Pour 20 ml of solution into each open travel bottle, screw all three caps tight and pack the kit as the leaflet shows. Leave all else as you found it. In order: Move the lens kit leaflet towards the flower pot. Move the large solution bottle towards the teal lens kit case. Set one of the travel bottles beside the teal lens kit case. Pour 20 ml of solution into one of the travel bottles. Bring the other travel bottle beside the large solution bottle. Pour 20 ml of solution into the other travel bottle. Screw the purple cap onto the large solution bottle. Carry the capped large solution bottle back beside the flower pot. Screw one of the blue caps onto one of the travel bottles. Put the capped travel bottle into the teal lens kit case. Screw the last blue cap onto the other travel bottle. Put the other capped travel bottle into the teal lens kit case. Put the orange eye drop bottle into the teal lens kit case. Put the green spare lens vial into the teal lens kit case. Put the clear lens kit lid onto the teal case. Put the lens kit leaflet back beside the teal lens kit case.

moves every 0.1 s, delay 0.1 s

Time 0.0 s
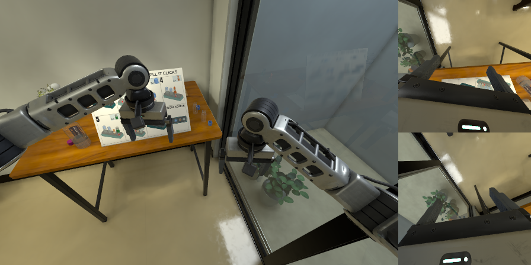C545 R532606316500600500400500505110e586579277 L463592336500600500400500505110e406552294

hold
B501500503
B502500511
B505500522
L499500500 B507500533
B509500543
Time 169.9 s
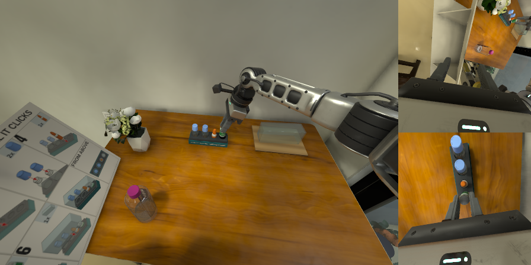C545 R523606363469595501505500600022e575545300 L387552283548585520586450504064e376543213

R500505500
R500505500
R500506499
R500506499
R500505500
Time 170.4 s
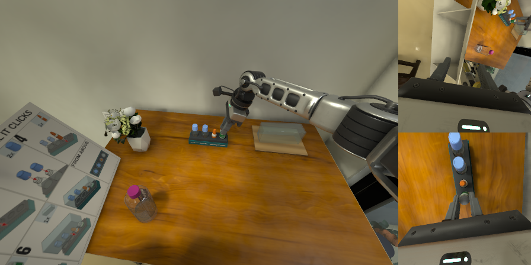C545 R523608363469595501505500600022e574546300 L387552283548585520586450504064e376543213

R500505500
R500505500
R500505500
R500505501
R500506500
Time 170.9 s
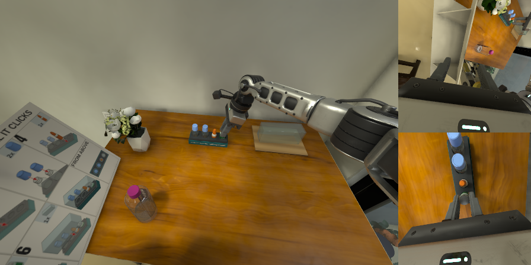C545 R523611363469595501505500600022e573548300 L387552283548585520586450504064e376543213

R500506500
R500505500
R500505500
R500505500
R500504500
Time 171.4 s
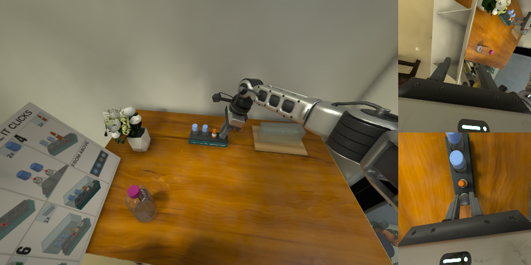C545 R523615363469595501505500600022e572549300 L387552283548585520586450504064e376543213

hold
hold
R500501500500500500510
hold
hold
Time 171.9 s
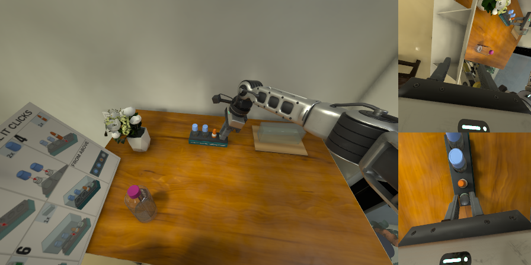C545 R523615363469595501505500600032e572550299 L387552283548585520586450504064e376543213

R500500500
hold
hold
R503492500
R506482500
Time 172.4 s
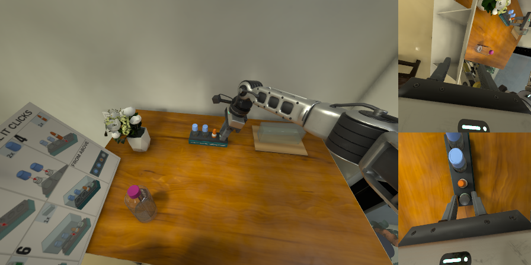C545 R523615363469595501505500600032e573549299 L387552283548585520586450504064e376543213

R509471500
R514466499500500499510
R530473501500500496500
R545485502499500494516
R555493503499500492500 L500500500
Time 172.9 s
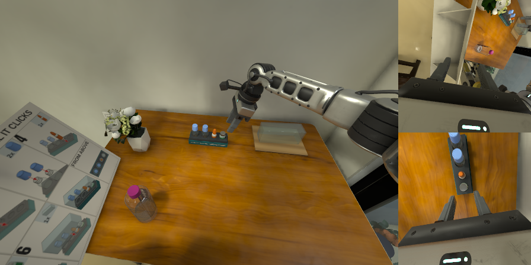C545 R534601364473596502505500600054e583542298 L387552283548585520586450504064e376543213

R560495504499500490513
R562497504499500489500
R562497504500499490512
R559497504500499490500
R554496504499500490504
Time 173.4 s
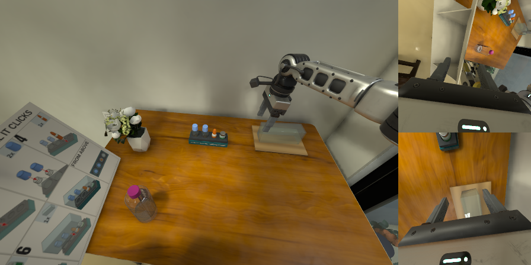C545 R567599366490600501505500600080e590537296 L387552283548585520586450504064e376543213

R540497503499500493500
R525499502500500496500
R512500501
R504500500500500499500
hold
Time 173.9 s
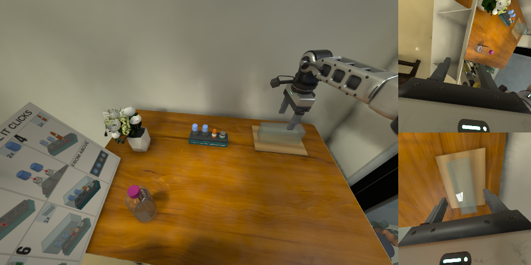C545 R582598367499600500505500600084e591536295 L387552283548585520586450504064e376543213

hold
R500506500
R501513500
R502521499500501500500
R502525499
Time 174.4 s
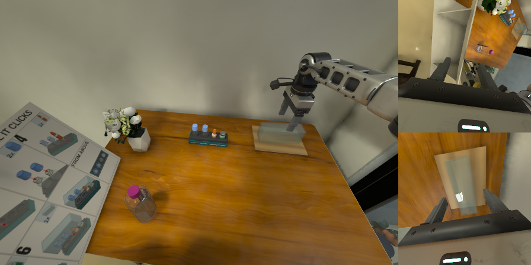C545 R583601367500600500505500600084e590538296 L387552283548585520586450504064e376543213

R501525499
R500522500
R499515500
R500509500
R500504500
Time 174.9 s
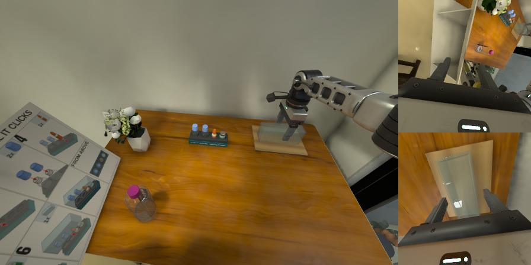C545 R583612367500600500505500600084e587543296 L387552283548585520586450504064e376543213

hold
hold
R500500500500500500460
R500500500500500500460
R500500500500500500460
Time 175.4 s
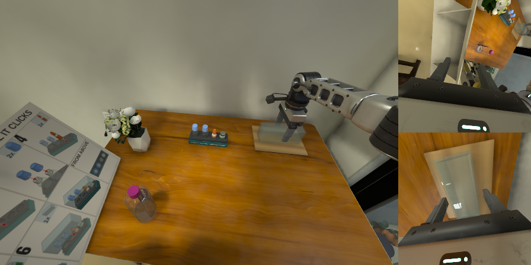C545 R583613367500600500505500600055e587543296 L387552283548585520586450504064e376543213

R500500500500500500490
R500500500500500500490
R500500500500500500490
hold
hold
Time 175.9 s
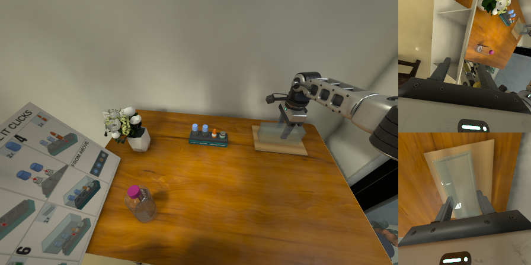C545 R583613367500600500505500600054e587543296 L387552283548585520586450504064e376543213

hold
hold
R499490500
R496480501
R482473502500501500500
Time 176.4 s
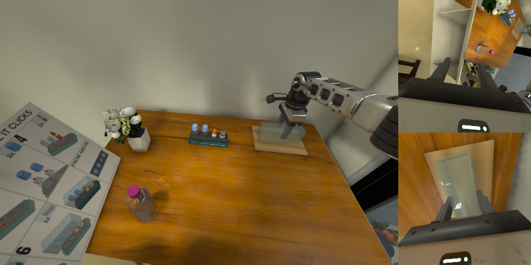C545 R582610367500600500505500600054e588541296 L387552283548585520586450504064e376543212

R465470503
R453469503500501500500
R448469502
R447470502500501500500
R447471502
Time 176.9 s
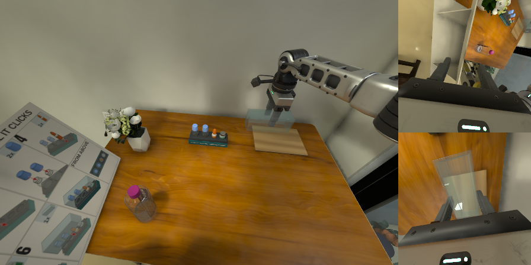C545 R561594368500600500507500600054e581534300 L387552283548585520586450504064e376543213

R446477501500501500500
R445484500
R444494498500502500500
R444502496
R445510495500502501500
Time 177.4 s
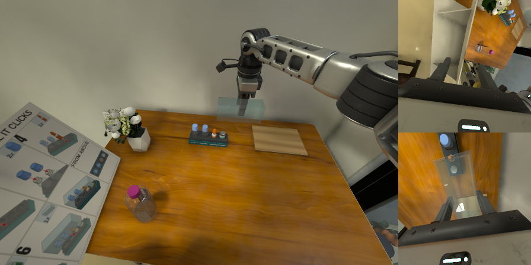C545 R531586367500600500510500600054e562531304 L387552283548585520586450504064e376543213

R449513495
R462511496500501500500
R476506498
R489503499
hold
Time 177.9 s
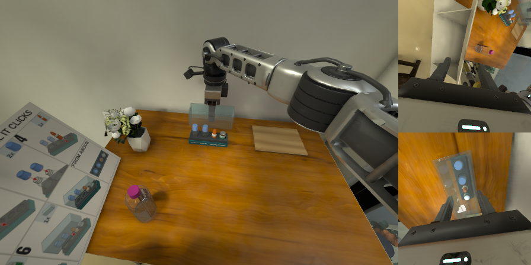C545 R510591365500600500512500599054e547533304 L387552283548585520586450504064e376543213

hold
hold
R500505499
R501511499
R501518500
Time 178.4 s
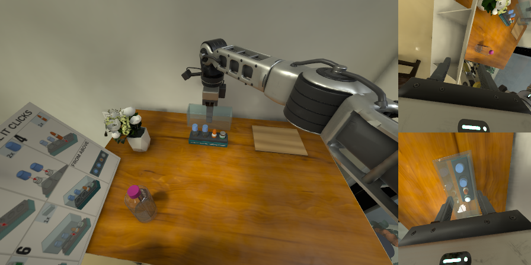C545 R510592365500600500512500599054e548534303 L387552283548585520586450504064e376543213

R500521500
R499522499
R500520500
R500515500
R500509501
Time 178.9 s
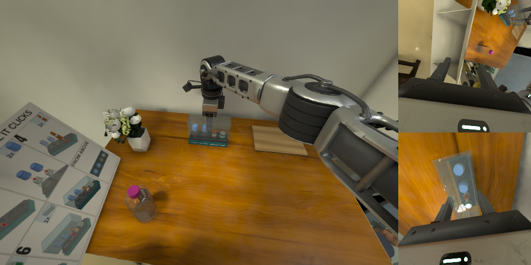C545 R510603365500600500512500599054e545540303 L387552283548585520586450504064e376543213

R500504500
hold
hold
hold
hold
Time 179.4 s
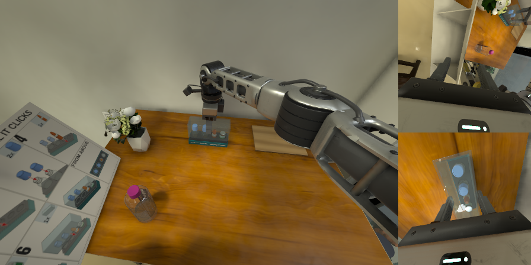C545 R510605365500600500512500599054e545540302 L387552283548585520586450504064e376543213

R500501501
R501502501
R500504500
R500505500
R500505500
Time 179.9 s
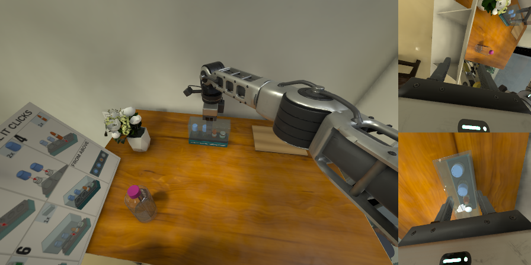C545 R510606365500600500512500599054e544541302 L387552283548585520586450504064e376543213

R500504500
R499504500
R499505500
R500505500
R501505500
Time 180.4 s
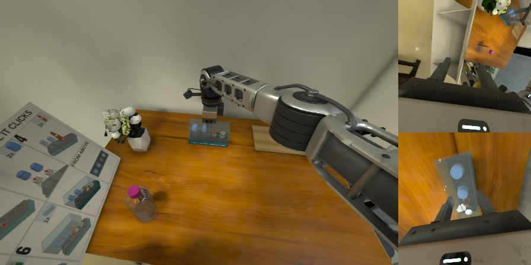C545 R510609365500600500512500599054e543542302 L387552283548585520586450504064e376543213

R500505500
R500508500
R500510500
R500511500
R500512500
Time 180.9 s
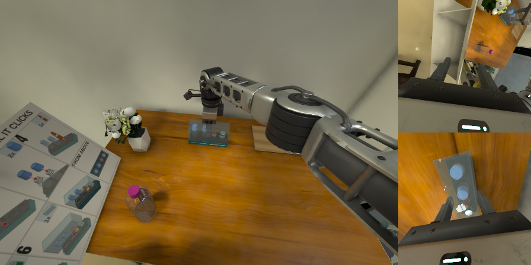C544 R510610365500600500512500599054e541543302 L387552283548585520586450504064e376543213

R500512500
hold
hold
R500506501
R500502500500501500520
